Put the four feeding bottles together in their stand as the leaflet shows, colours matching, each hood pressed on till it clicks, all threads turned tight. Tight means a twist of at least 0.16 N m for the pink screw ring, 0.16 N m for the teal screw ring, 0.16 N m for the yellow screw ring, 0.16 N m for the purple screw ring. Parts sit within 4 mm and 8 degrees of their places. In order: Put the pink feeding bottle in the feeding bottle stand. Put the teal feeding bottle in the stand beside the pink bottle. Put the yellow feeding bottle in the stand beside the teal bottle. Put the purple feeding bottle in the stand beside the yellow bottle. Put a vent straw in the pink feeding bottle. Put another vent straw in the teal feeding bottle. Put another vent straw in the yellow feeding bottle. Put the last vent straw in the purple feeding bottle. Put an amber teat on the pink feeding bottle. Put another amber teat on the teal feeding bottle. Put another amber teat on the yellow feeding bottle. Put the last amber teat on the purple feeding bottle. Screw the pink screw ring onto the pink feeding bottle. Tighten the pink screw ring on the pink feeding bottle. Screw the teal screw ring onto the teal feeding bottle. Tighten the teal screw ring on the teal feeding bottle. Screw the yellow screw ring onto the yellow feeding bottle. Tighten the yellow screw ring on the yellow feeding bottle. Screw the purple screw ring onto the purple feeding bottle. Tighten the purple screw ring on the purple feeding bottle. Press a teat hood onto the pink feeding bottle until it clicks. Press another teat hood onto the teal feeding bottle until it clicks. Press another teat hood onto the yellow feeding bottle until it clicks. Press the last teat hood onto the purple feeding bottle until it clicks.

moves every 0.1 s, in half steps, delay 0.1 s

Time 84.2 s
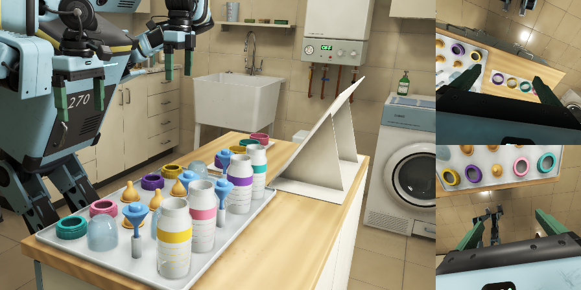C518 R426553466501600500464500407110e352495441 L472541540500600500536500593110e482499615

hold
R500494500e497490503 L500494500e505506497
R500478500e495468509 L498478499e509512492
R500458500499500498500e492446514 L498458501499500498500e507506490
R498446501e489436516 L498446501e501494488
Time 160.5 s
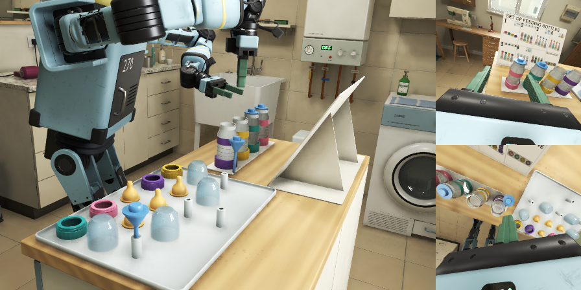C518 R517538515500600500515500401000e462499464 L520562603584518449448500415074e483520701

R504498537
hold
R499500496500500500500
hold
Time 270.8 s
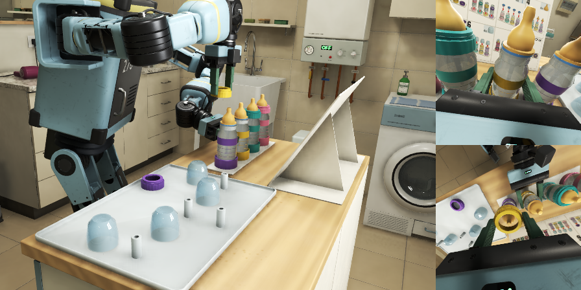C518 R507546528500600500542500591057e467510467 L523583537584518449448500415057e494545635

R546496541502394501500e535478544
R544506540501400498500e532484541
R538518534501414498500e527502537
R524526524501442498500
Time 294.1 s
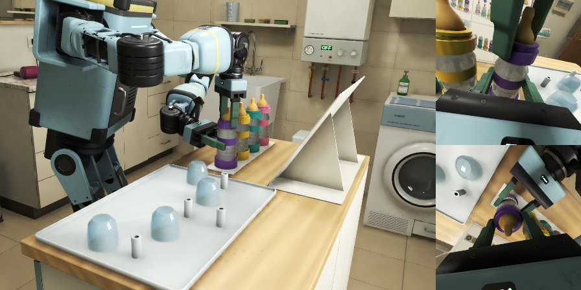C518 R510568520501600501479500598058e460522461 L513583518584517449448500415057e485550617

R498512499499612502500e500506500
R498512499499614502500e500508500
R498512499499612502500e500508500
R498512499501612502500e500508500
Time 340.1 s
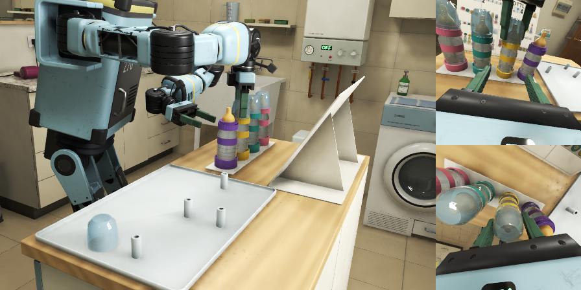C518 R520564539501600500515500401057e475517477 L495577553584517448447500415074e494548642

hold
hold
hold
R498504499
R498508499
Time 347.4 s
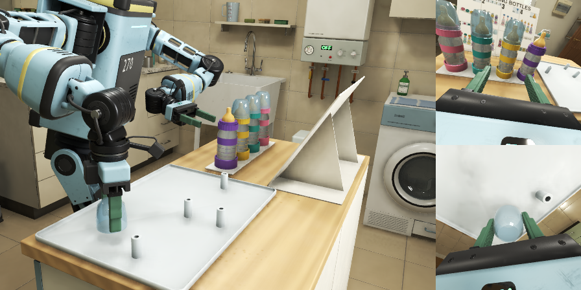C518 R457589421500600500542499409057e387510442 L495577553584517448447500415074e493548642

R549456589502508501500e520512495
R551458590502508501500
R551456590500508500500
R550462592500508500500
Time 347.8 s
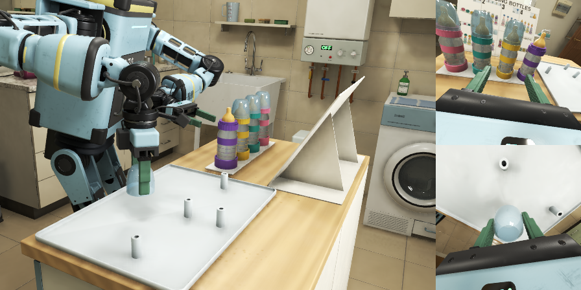C518 R467579441500600500537500407057e393512441 L495576553584517448447500415074e493548642

R552460592502508499500
R551460590502508501500
R549460589500506500500
R550460592500506500500
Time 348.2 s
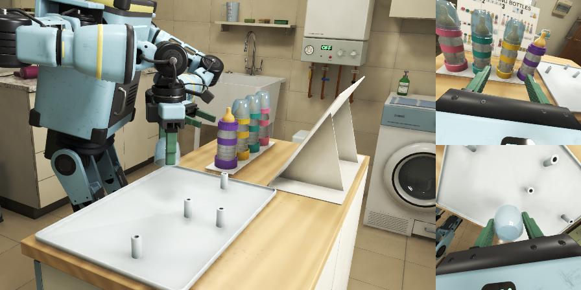C518 R478571460500600500531500405057e406513440 L495577553584517448447500415074e493548642

R550460592502508499500
R550460592502508499500
R550460592500508500500
R550458592500508500500e597490524
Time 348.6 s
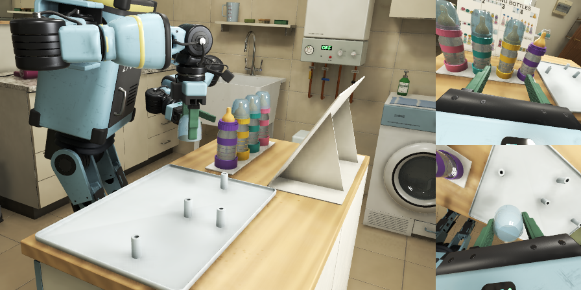C518 R488562480500600500526500403057e425514443 L495577553584517448447500415074e493548642

R552458592500508500500
R550460592500508500500
R550464592502506499500
R550470592502506501500
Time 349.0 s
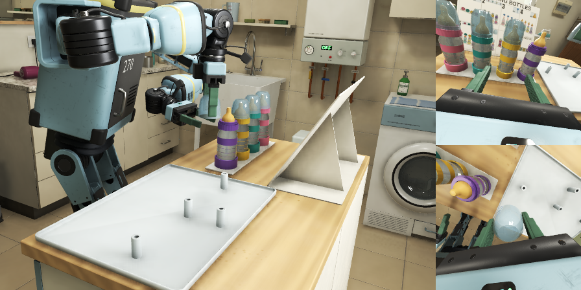C518 R499553500500600500520500402057e446511451 L495577553584517448447500415074e494548642

R547478589500508500500
R541490579501508498500e568486553
R528506552501504498500
R513516527
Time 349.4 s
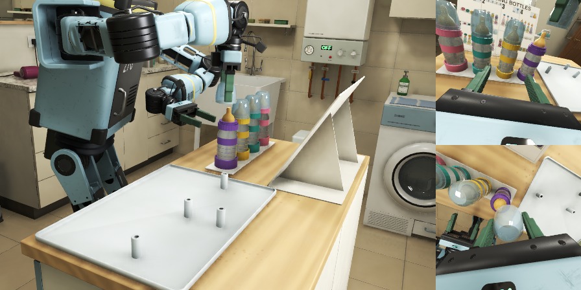C518 R509549518500600500515500401057e460509461 L495577554584517448447500415074e493548642

R504514509
R502504501
hold
hold
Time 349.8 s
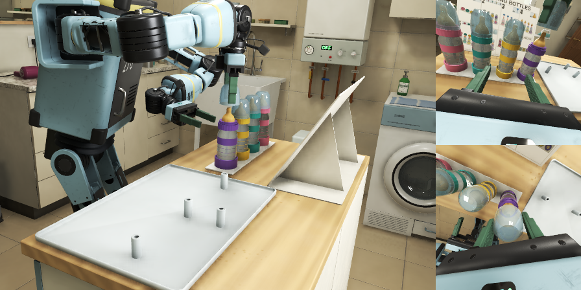C518 R510551520500600500515500401057e461510462 L495577553584517448447500415074e493548642

hold
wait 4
R500524500498500508500
R502548501498500514500
R504554501497500516500
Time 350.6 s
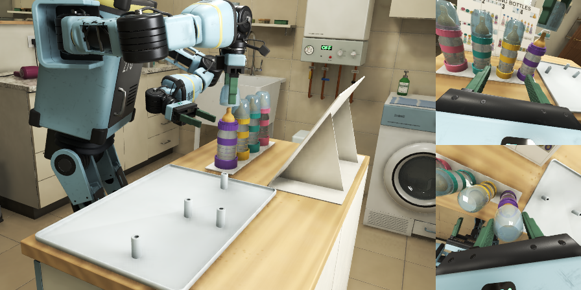C518 R510556520495600499515500401057e463512463 L495577553584517448447500415074e493548642

R502544501498500514500
R499530502
R498516499
R494506498
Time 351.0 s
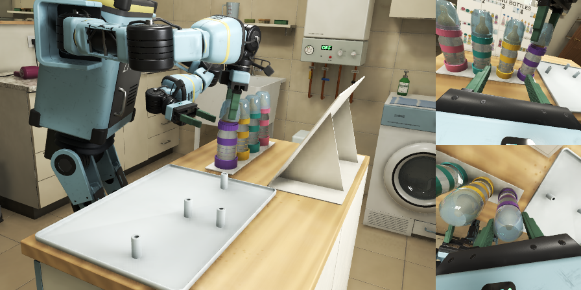C518 R511563520488599498515500401057e464515465 L495577553584517448447500415074e493548642

R490504499501500496500
R494506500501500490500
R498508499502500486500
R500512500502500486500
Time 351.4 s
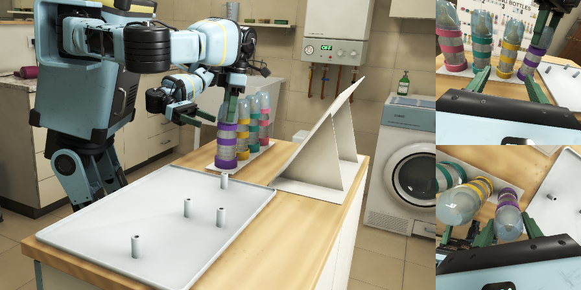C518 R509564520494600499515500401057e462516462 L495577553584517448447500415074e493548642

R500516500501500490500
R500528500
R502538499501500498500
R501540498
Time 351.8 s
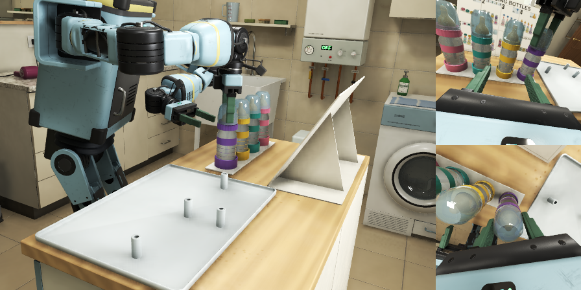C518 R510565520501600500515500401057e460516461 L495577554584517448447500415074e493548642

R499536498
R499520498
R499506498
R498496499e502490501
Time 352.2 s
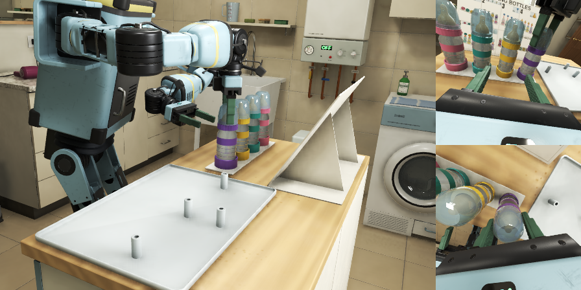C518 R510566520502600500515500401057e460517461 L495577554584518448447500415074e493548642

R498488499
R498486499
R498492499499500502500
R500498500
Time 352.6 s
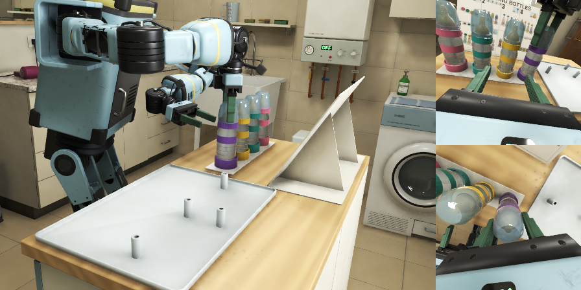C518 R510564520501600500515500401057e460515461 L495577554584517448447500415074e494548642

hold
hold
hold
R498508499
R498514499
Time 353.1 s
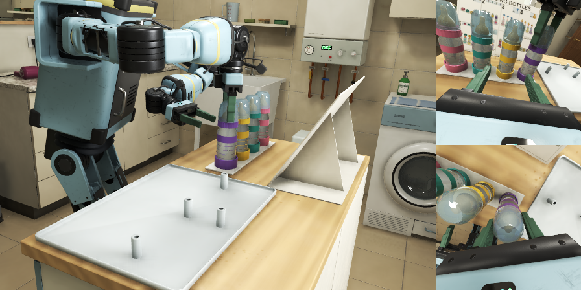C518 R510564520501600500515500401057e460515461 L495577553584517448447500415074e493548642

R498512499
R498504499499500502515
hold
hold
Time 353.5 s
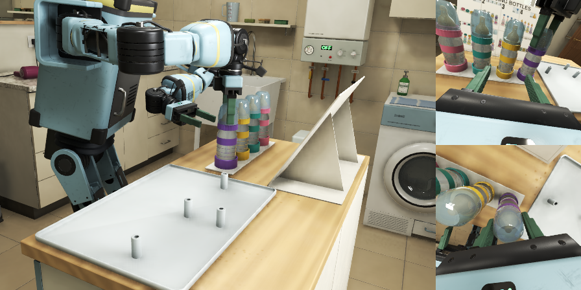C518 R510566520501600500515499401065e460516461 L495577553584517448447500415074e493548642

hold
R502498501
R502482501
R500458500
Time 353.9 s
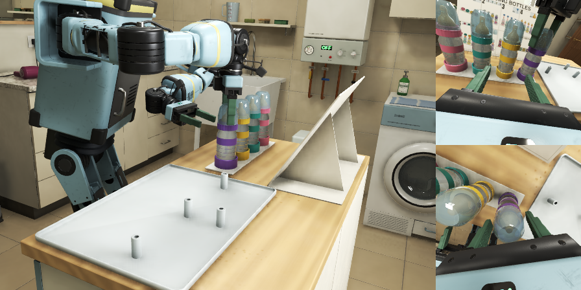C518 R510563520500600500515500401072e460515461 L495577553584517448447500415074e493548642

R500426500
R498404499
R484404499
R461420497e484462489
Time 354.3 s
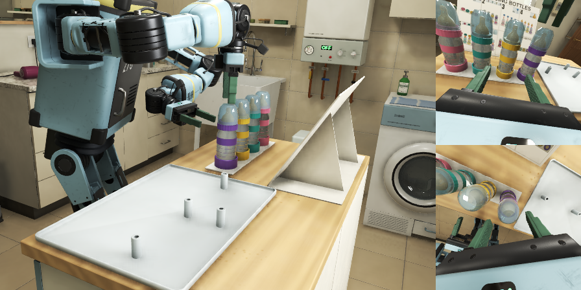C518 R508546520500600499515499401072e461508461 L495577553584517448447500415074e493548642

R438444492e469470476
R424464490
R438480492
R461490497502500501500
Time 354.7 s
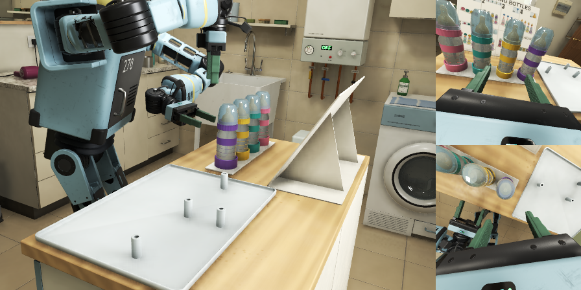C518 R494537518501600499515499401072e454503456 L495577553584517448447500415074e493548642

R482498499
hold
hold
hold
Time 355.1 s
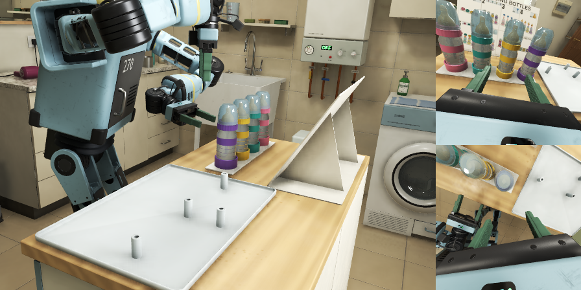C518 R492536518501600500515500401072e452504455 L495577553584517448447500415074e494548642

hold
hold
hold
hold
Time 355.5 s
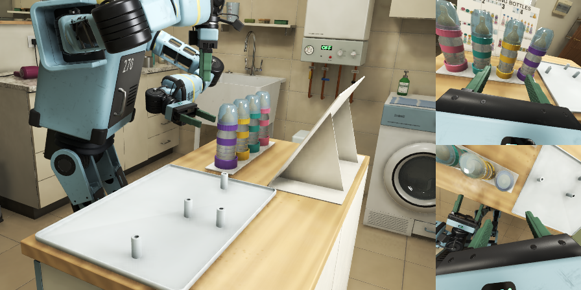C518 R492536518500600500515500401072e452504455 L495577553584517448447500415074e493548642

hold
hold
hold
hold
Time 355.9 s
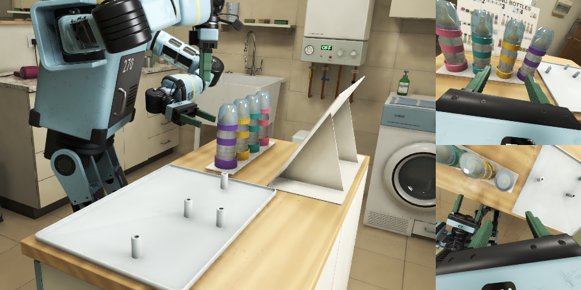C518 R492536518500600500515500401072e452504455 L495577553584517448447500415074e493548642

done
